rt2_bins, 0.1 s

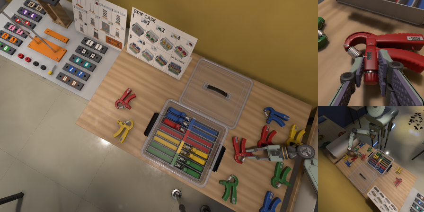R 625 27 61, -41 68 -61, 87 49 -4, 22. Base. Camera 404 497 1090, 22 12 -97, 47 -88 0

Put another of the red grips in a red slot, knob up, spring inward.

0 127 132 145 110 137 117 227 128 128 128
